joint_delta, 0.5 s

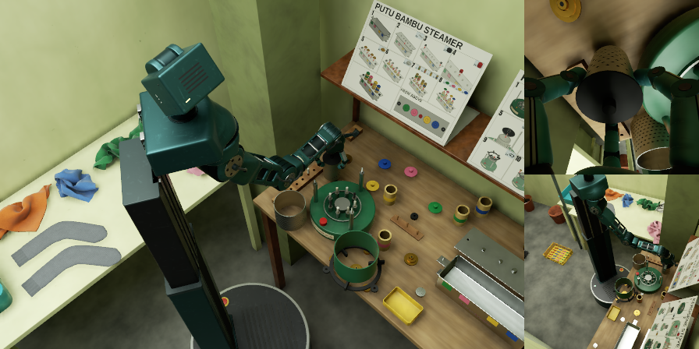R joints -36 30 56 22 -52 144, 480 331 115, -1 0 -100, -44 -90 1, 60, tips 0 -41 152, 32 19 152, -32 19 152. Torso joints 845. Base. Camera 111 -838 1648, 5 61 -79, 97 -22 -11

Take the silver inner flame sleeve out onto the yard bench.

R495511413495591516485t500526491i465480481m535479481 B500500500
